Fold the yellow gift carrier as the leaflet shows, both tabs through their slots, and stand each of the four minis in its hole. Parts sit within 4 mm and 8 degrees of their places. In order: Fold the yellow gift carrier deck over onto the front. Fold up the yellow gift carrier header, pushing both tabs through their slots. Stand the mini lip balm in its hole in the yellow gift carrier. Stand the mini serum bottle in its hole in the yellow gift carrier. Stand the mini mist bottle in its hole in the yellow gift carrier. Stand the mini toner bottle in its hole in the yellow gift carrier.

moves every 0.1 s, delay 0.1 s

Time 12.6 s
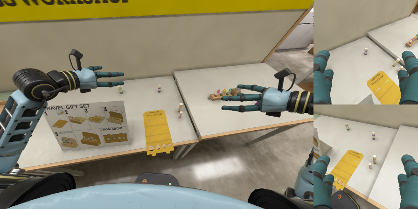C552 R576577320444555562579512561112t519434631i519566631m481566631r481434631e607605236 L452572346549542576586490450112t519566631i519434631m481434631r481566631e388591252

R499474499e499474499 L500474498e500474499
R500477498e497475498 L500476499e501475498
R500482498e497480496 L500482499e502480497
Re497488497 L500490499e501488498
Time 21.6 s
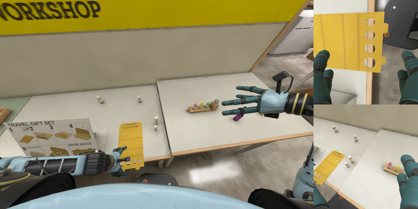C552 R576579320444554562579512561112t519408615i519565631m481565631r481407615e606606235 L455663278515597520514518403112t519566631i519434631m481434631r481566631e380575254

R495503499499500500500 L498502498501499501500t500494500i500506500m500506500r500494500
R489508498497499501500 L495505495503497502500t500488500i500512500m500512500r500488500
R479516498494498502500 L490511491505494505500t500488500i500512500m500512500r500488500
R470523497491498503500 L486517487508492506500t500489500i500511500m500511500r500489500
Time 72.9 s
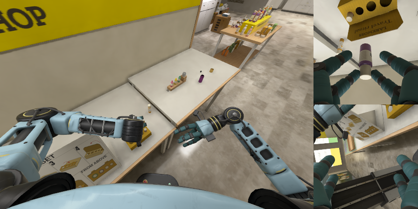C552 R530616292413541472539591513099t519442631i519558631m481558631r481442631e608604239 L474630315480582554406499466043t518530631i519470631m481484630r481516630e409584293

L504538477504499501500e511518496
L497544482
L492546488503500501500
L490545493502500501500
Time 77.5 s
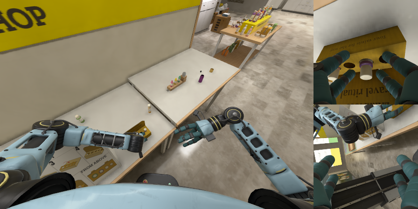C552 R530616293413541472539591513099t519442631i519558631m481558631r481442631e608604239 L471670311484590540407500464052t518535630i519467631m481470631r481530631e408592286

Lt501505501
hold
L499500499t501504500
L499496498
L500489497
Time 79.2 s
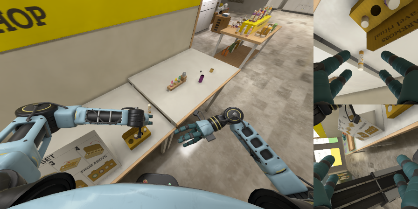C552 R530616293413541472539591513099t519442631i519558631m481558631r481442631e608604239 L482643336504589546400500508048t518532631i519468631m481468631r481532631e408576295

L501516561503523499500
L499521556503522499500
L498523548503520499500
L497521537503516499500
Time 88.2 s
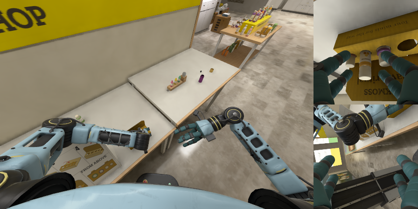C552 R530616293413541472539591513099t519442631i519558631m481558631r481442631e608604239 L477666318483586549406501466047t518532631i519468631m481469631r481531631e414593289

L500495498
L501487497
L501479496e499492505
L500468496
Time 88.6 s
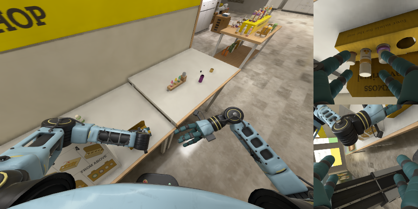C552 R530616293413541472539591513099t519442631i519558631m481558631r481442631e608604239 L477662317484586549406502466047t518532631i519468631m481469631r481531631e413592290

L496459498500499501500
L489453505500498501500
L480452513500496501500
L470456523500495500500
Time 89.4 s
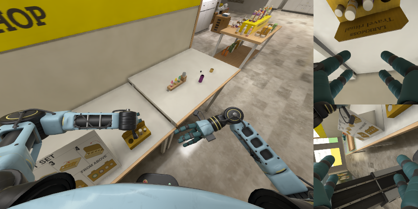C552 R530616293413541472539591513099t519442631i519558631m481558631r481442631e608604239 L460637330480586547409501459047t518532631i519468631m481469631r481531631e398577287

L441500534500495500500
L439506530500495500500
L436511525500495500500
L435514521500495500500
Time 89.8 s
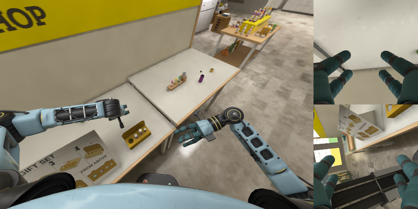C552 R530616293413541472539591513099t519442631i519558631m481558631r481442631e608604239 L439639341477586545411501453047t518532631i519468631m481469631r481531631e389570278

L434515517500495500500
L434516513501495500500
L433517509501495501500
L433517506500495501500
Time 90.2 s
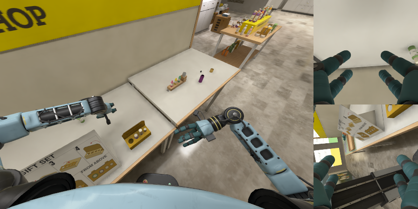C552 R530616293413541472539591513099t519442631i519558631m481558631r481442631e609604239 L416644347474586543414501448047t518532631i519468631m481469631r481531631e383567270

L433517503500495501500
L433516500500495500500
L432516498500495500500
L433516496500495500500
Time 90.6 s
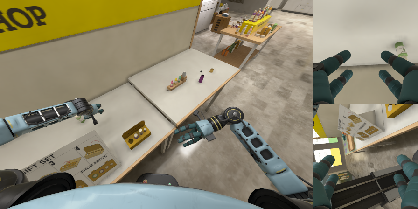C552 R530616293413541472539591513099t519442631i519558631m481558631r481442631e609604239 L393651347472587541418500443047t518532631i519468631m481469631r481531631e381565264

L433515494500495500500
L438513493500495501500
L445511493500496501500
L457509493500497501500
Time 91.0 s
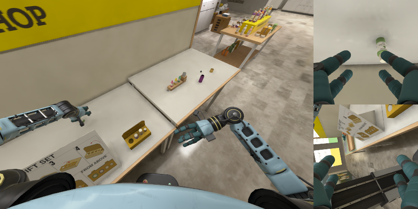C552 R530616293413541472539591513099t519442631i519558631m481558631r481442631e609604239 L371656346469587539421500439047t518532631i519468631m481469631r481531631e380565261

L469505494500497500500e500498501
L481503496
L491500498
hold
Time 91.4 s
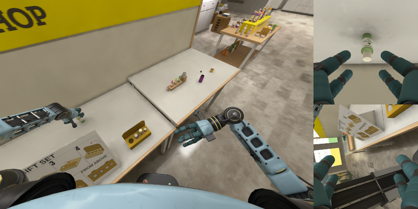C552 R530616293413541472539591513099t519442631i519558631m481558631r481442631e609604239 L362658344469587538422500437047t518532631i519468631m481469631r481531631e380564262

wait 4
L502499499
hold
hold
hold
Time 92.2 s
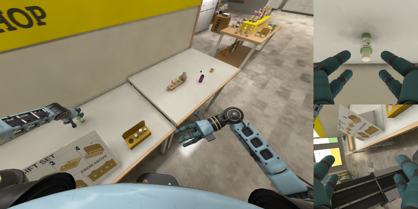C552 R530616293413541472539591513099t519442631i519558631m481558631r481442631e609604239 L362658344469587538423500437047t518532631i519468631m481469631r481531631e380564262

L498507502i500501500m500501500
L496515505t500494499i500509499m500509499r500492499
L494524508t500499500i500501500m500501500r500499500
L493528509t500492499i500512498m500512498r500488498
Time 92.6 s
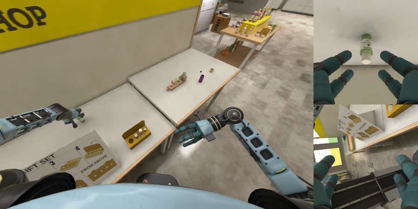C552 R530616293413541472539591513099t519442631i519558631m481558631r481442631e609604239 L361662346469587538423500437040t518529631i519472630m481473630r481528630e381567265

L494524507t500501501i500498501m500497501r500502501
L497517504
L499508501m500494501
L500503499501500501500i500497500
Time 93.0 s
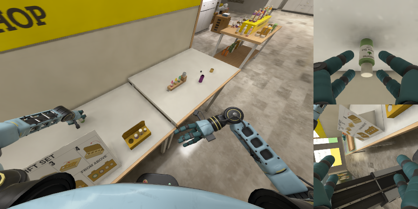C552 R530616292413541472539591513099t519442631i519558631m481558631r481442631e609604238 L359669348469587538423500437041t518529631i519472631m481472631r481528631e384572269

L501500499
hold
hold
hold
Lm500509501r500491501
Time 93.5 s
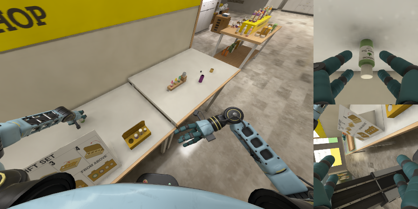C552 R530616293413541472539591513099t519442631i519558631m481558631r481442631e609604239 L359670348468586539423500437042t518529631i519471631m481470631r481529631e384572269

Lm500514498r500486498
Lm500514498r500486498
Lm500514497r500485497
Lm500512497r500487497
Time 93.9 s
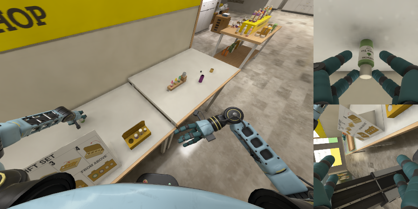C552 R530616293413541472539591513099t519442631i519558631m481558631r481442631e609604239 L359670348468586539423500437042t518529631i519470631m481483630r481517630e384572269

Lm500513496r500486495
Lm500514495r500485494
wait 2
L501495499
L502491499
L506484500
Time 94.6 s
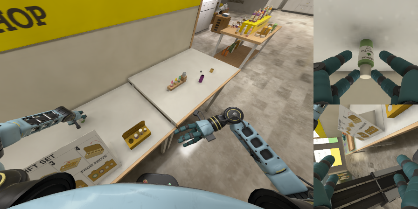C552 R530616293413541472539591513099t519442631i519558631m481558631r481442631e609604239 L359669348468587539423500437042t518529631i519470631m481483630r481516631e384572269

L512479500501501500500
L521474501
L530472502501502501500
L539472503501503501500
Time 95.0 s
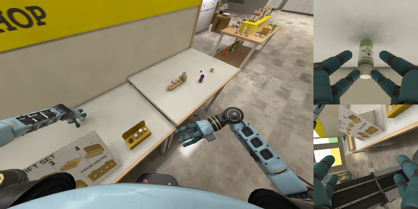C552 R530616293413541472539591513099t519442631i519558631m481558631r481442631e609604239 L364662349468586540422500437042t518529631i519470631m481483630r481516631e382568265

L544472503502503501500
L550472502502503501500
L553470501503503501500
L557469500503504501500
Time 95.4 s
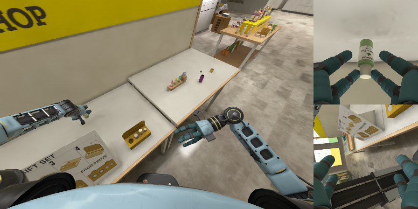C552 R530616293413541472539591513099t519442631i519558631m481558631r481442631e609604239 L379653350468585542420500440043t518529631i519470631m481483630r481516631e380565263

L559468499503504501500
L560469497502504501500
L561469495502504502500e503498510
L561469493503504502500
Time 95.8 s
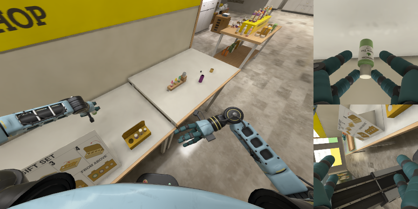C552 R530616293413541472539591513099t519442631i519558631m481558631r481442631e609604239 L398642350469583547417501444043t518529631i519470631m481483630r481516631e381564265

L562470491503504502500
L562471488502504501500
L562472486502504501500
L561473484502504501500
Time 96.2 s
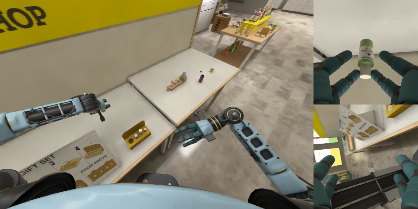C552 R530616293413541472539591513099t519442631i519558631m481558631r481442631e608604239 L419632347470581551415501448043t518529631i519470631m481483630r481516631e383565270

L561475481503504502500
L561477478503504502500e521508532
L561479475503504502500
L560483470502504501500
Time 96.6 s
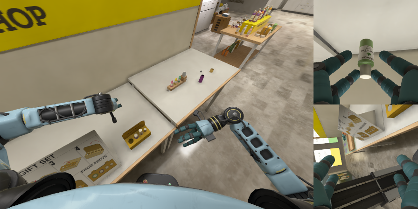C552 R530616293413541472539591513099t519442631i519558631m481558631r481442631e608604239 L440623341471578555412501452043t518529631i519470631m481483630r481516631e389568280

L558487466502504501500
L554493462502504501500
L550500459502503502500
L542508457502503502500
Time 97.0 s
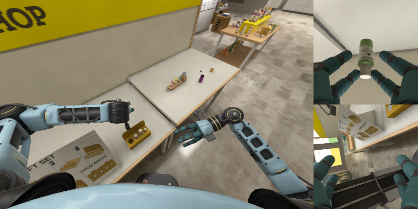C552 R530616292413541472539591513099t519442631i519558631m481558631r481442631e608604239 L460619330472576558410501456043t518529631i519470631m481483630r481516631e401574291

L534515457502503501500e536522516
L523523459502504501500e528516511
L513529462502503501500e522510509
L503535466502503501500e514510503
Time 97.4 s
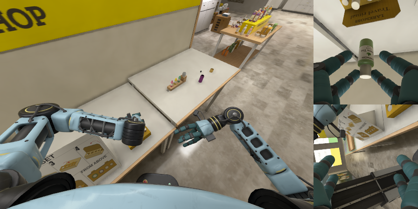C552 R530616292413541472539591513099t519442631i519558631m481558631r481442631e608604239 L471625316473574562408500460043t518529631i519470631m481483630r481516631e411581296

L496539469502503501500e506513497
L490542473501503501500e499514492
L486543477501503501500
L484542482501503501500
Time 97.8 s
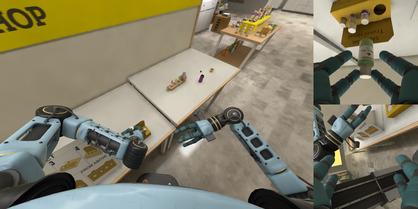C552 R530616293413541472539591513099t519442631i519558631m481558631r481442631e608604239 L470639306474572565407500463043t518529631i519470631m481483630r481516631e413585294

L484541487
L486536491501502500500
L489530495
L493521498
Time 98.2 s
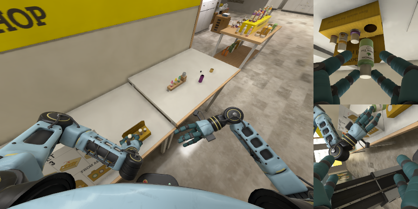C552 R530616293413541472539591513099t519442631i519558631m481558631r481442631e608604239 L465652302475570566406499465043t518529631i519470631m481483630r481516631e411589290

L497514500
L499507500
hold
hold
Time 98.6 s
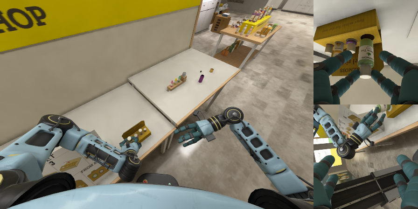C552 R530616293413541472539591513099t519442631i519558631m481558631r481442631e608604239 L464657302475571566406500466043t518529631i519470631m481483630r481516631e411590290

hold
hold
hold
L498500499
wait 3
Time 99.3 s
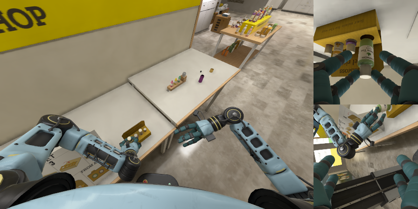C552 R530616293413541472539591513099t519442631i519558631m481558631r481442631e608604239 L463657302475571566406500466043t518529631i519470631m481483630r481516631e410590289

L497500500501501499500
L495502501501501497500
L496503501
L498503499
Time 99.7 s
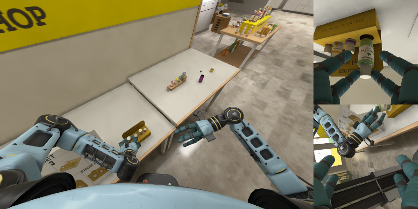C552 R530616293413541472539591513099t519442631i519558631m481558631r481442631e608604239 L462658303478571567406502466043t518529631i519470631m481483630r481516631e409589289

L500503497
L501504495
L501504495e505502502
L501504495
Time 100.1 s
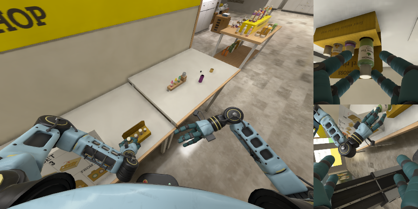C552 R530616293413541472539591513099t519442631i519558631m481558631r481442631e608604239 L462659302478571567406502466043t518529631i519470631m481483630r481516631e409590289

L500503497499500499500
L500503499496500499500
L498503503492500497500
L497503506489500496500
